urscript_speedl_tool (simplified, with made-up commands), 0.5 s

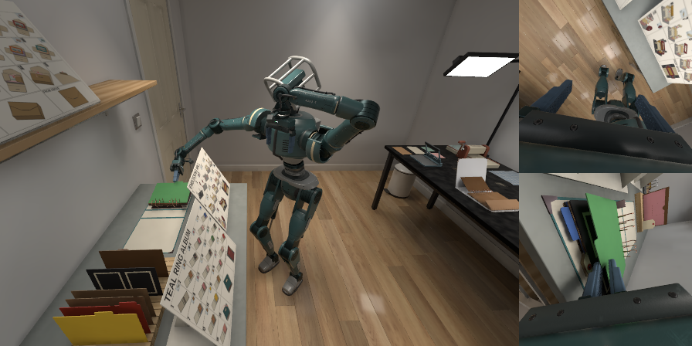R -499 757 1210, 4 45 -89, 3 -89 -45, 13. L 89 379 895, 0 100 0, -70 0 72, 110. Base. Camera 1649, 1 50 87, 100 -2 0

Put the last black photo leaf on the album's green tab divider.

right: speedl(in_tool([0.002, 0.048, -0.096, 0.04, 0.00, -0.03]), a=5)
right: rq_move(225)
left: speedl(in_tool([0.000, 0.000, 0.000, 0.00, 0.00, 0.00]), a=5)
left: rq_move(0)
set_base([0.000, 0.000, 0.000])
